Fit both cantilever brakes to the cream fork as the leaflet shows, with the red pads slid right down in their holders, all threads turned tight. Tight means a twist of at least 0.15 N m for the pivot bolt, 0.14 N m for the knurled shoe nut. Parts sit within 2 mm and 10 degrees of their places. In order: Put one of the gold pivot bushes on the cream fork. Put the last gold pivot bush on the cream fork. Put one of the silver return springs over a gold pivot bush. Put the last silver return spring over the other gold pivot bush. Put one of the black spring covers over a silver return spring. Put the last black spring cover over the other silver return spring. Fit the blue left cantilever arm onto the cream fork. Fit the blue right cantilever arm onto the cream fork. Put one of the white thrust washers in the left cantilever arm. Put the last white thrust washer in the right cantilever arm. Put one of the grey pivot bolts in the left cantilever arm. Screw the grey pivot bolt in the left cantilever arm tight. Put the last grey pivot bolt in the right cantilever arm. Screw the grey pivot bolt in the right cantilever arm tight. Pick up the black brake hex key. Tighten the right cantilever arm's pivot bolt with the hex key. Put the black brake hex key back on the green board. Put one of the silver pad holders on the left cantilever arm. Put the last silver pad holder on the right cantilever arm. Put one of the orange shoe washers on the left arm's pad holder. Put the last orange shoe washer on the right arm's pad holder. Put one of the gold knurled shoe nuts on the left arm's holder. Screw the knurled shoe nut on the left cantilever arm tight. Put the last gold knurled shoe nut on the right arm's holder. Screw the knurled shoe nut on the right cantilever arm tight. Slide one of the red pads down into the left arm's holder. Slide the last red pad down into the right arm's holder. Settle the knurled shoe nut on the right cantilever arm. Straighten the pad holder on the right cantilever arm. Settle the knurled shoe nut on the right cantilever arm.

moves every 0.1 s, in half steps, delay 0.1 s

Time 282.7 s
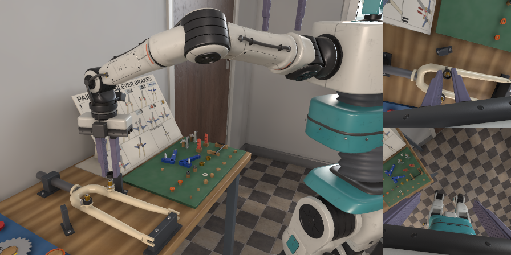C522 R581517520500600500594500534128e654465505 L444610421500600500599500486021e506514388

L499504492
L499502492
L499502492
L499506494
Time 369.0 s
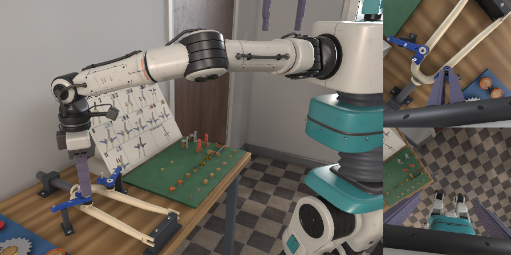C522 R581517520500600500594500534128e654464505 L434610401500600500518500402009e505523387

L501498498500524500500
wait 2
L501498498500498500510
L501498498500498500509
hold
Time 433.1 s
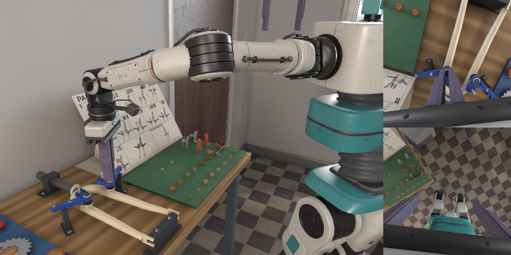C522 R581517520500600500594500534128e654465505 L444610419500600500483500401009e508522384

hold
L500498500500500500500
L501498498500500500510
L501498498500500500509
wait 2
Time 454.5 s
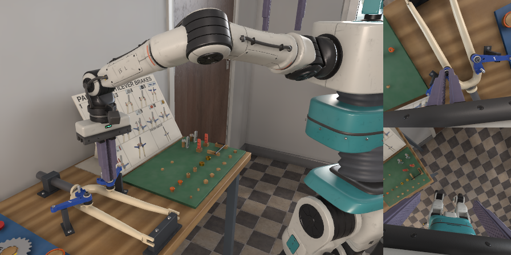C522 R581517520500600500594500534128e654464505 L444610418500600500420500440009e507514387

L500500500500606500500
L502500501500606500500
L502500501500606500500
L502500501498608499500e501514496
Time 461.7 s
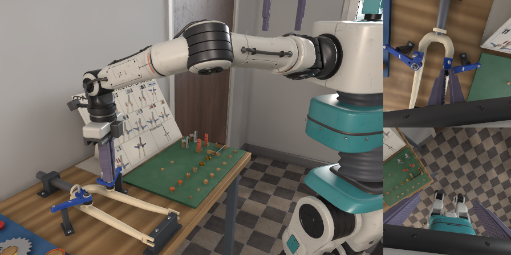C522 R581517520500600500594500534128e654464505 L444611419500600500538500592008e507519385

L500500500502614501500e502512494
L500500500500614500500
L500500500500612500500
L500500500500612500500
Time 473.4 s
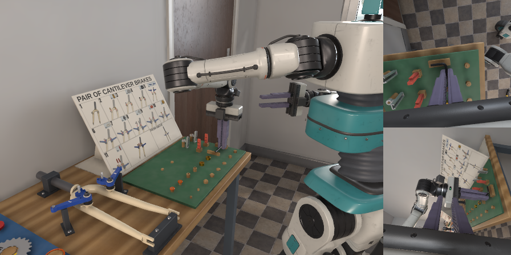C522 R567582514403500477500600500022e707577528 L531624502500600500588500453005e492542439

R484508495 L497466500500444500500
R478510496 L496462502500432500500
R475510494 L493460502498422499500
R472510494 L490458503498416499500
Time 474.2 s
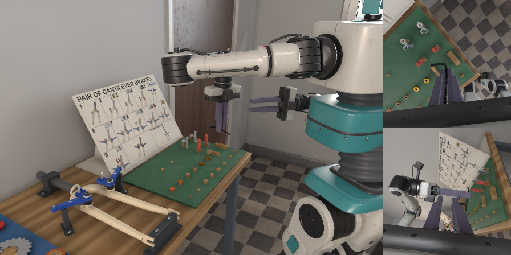C522 R557586512403500477500600500022e698581528 L528608503500600500583500555005e492537437

R464514491 L486464502498408499500
R466512492 L486468502500412500500
R468512493 L488472503500420500500
R470512493 L490478503500428500500
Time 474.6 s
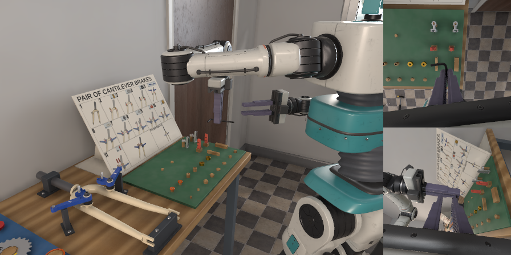C522 R549589510403500477500600500022e690584527 L525599503500600500528500596005e491536436

R475512494 L490482503500440500500e498488496
R478510496 L489484502500454500500
R476506495 L493488502500472500500
R475502494
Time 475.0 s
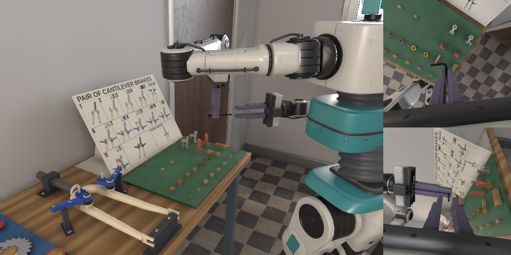C522 R543591508403500477500600500022e684586525 L523595504500600500482500598005e491534436

R470500493
R463500493 L500500500500500500500
R462500492
R469500492
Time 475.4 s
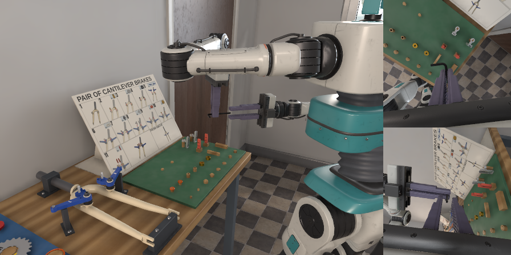C522 R536592507403500477500600500022e677587524 L523594504500600500477500597005e491534436

R479500495
R491500498
hold
hold
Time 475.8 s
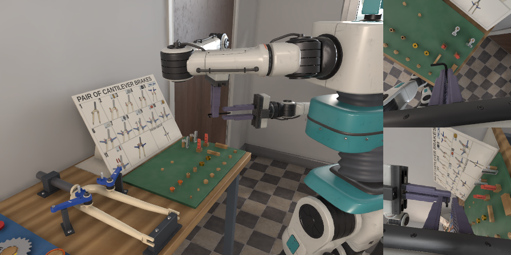C522 R531592506403500477500600500022e672587523 L523594504500600500477500597005e491534436

R500500500500500500478
hold
hold
hold
hold
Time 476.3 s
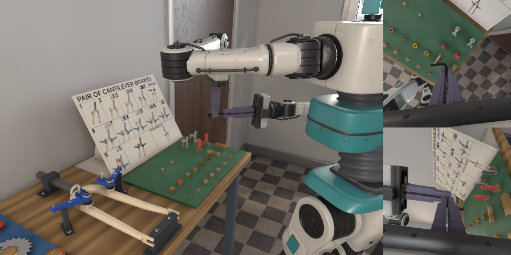C522 R531592506403500477500600500004e672587524 L523594504501600500477500597005e491534436

hold
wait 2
L500500500500500500519
hold
hold
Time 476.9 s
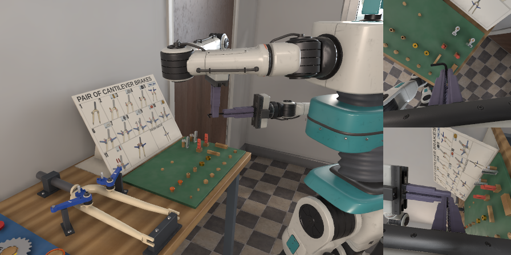C522 R531592506403500477500600500004e672587523 L523594504501600500477500597017e491534436

hold
R500500500510500503500
R500500500547500510500
R500500500583500519500
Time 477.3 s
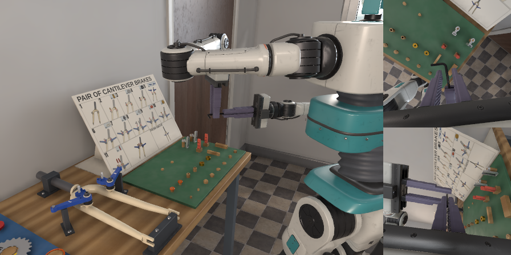C522 R531592506403500477498600508004e672587523 L523594504501600500477500597024e491534436

R500498500597500524500
R501500498598500522500e501520476 L498500499
R500500500598502522500e500516480 L494500498
R500500500599500524500 L487500498
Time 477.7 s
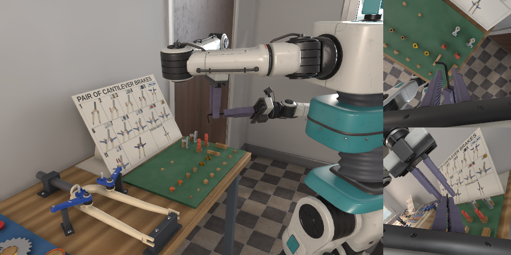C522 R531592506403500477483567573004e672591519 L523594504500600500477500597024e491534436

R500500500599500524500e499520472 L482498497
R500500500589500521500 L484498495
R500500500550500512500 L484500495
R500500500515500503500 L485500497
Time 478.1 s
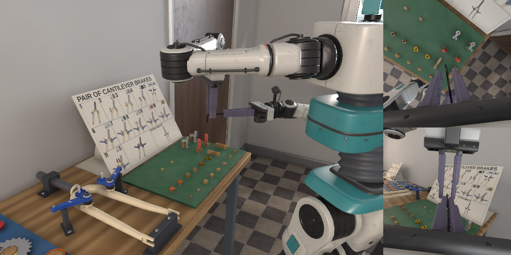C522 R531592506403500477477501597004e672595513 L519594503501600500477500597024e491533433

hold
hold
L500500500500500503476
hold
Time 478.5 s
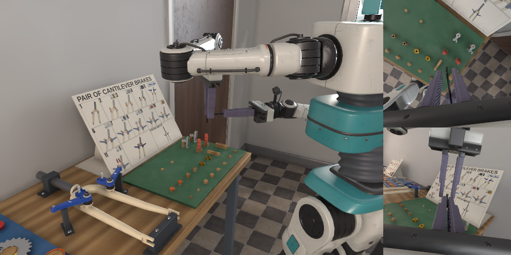C522 R531592506403500477477500597004e672595513 L518594503500600500477500597024e491533433

L500500500500500500500
hold
hold
hold
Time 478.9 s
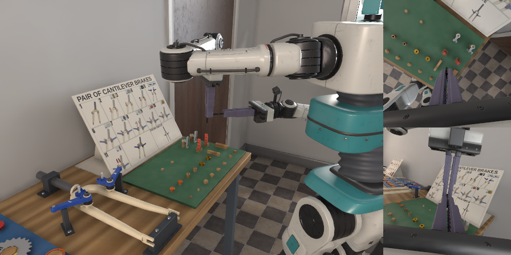C522 R531592506403500477477500597004e672595513 L518594503500600500477500597004e491533433

hold
hold
R500500500502500501518
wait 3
L500496500
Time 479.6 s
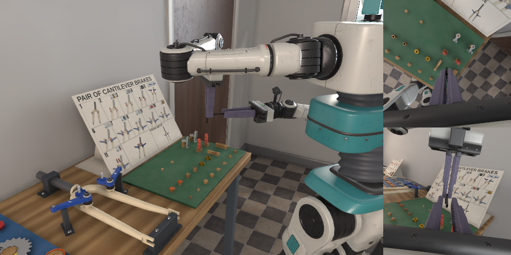C522 R531592506403500477477500597022e672595512 L518594503500600500477500597004e491533433

L500480500
L500466500
L498458496500498500500
L491458488500494500500
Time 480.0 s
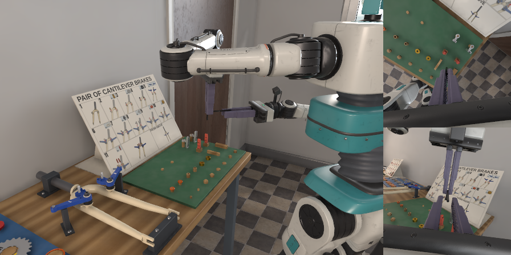C522 R531592506403500477477500597022e672595512 L518589502500600500477500597004e491532433

L472470467500486500500
L453484443498478499500
L435492423500472500500
L425498410500468500500
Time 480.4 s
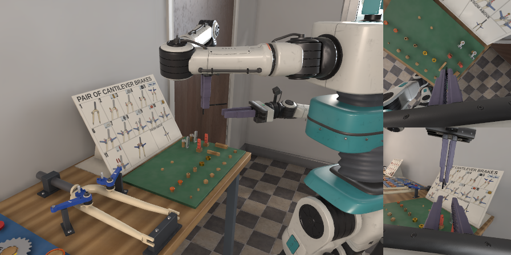C522 R531592506403500477477500597022e672595512 L512583495500600500467500594004e491530424

L422504403500464500500
L422506403497460500500
L423508406497458500500
L423510406499458502500e540490425
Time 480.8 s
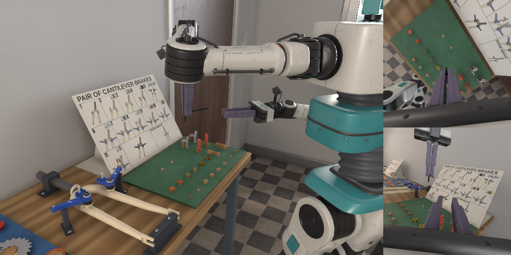C522 R531592506403500477477500597022e672595512 L495584475500600500443500582004e498527400

L421510405499456502500e542496429
L423512406500454500500e539494444
L422514407499454502500e534490458
L422514407499454502500e529496464
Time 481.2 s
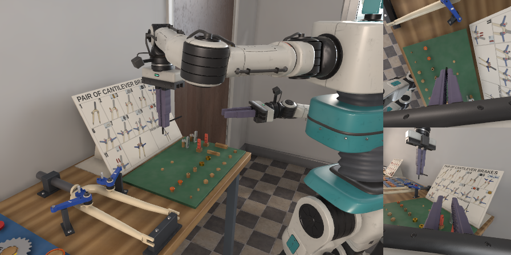C522 R531592506403500477477500597022e672595512 L477586453501600500418501558004e507525385

L423514406499454502500
L421516405499454502500
L423518406499456502500
L423518409499460502500
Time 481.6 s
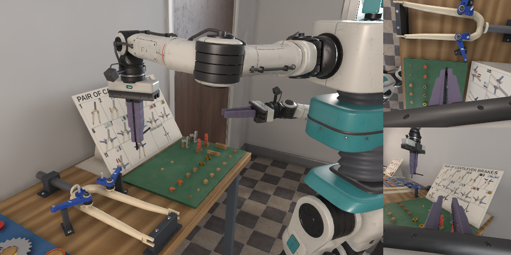C522 R531592506403500477477500597022e671595512 L458590430501600500402501521004e512523378

L422520407499462502500
L423524409499464502500e487510515
L426528415499468502500
L436528425499472502500
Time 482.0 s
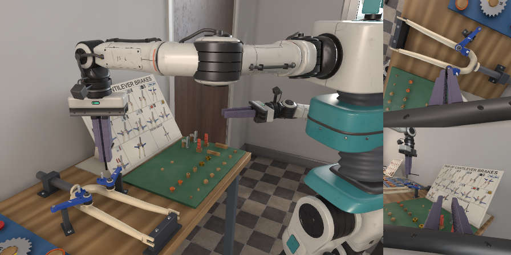C522 R531592506403500477477500597022e671595512 L443594411501600500400501495004e511524380

L454526448498478503500
L471524471498484503500
L487514491
hold
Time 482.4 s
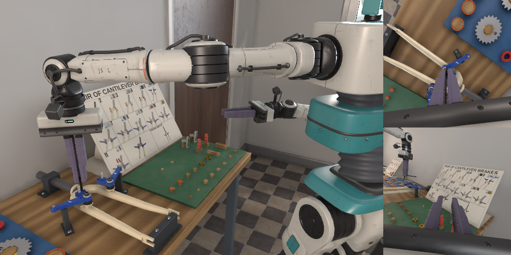C522 R531592506403500477477500597022e672595513 L432600399500600500403500477004e506526386

hold
hold
L502502507500508500500
L504504511500516500500
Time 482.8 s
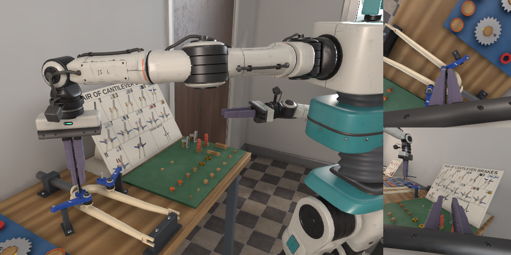C522 R531592506403500477477500597022e672595512 L432601398500600499403500477004e506526386

L506506509500518500500
L506506509501518498500
L506506512503518500500
L506506512500518500500
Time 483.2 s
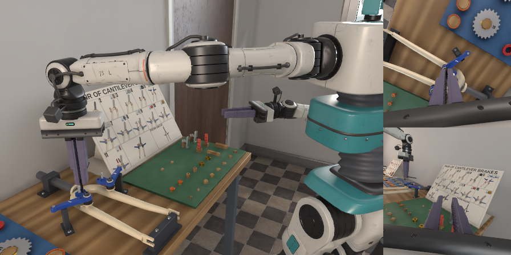C522 R531592506403500477477500597022e672595512 L433602400500600500401500489004e506526386

L506506509500518500500
L506506509500518500500
hold
L502500501500504500500
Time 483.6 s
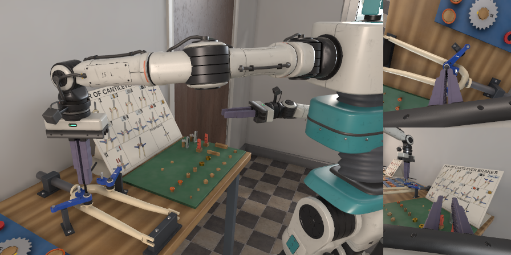C522 R531592506403500477477500597022e672595512 L434603403500600500400500504004e507526385

hold
hold
L500500500500502500500
L500502500500516500500
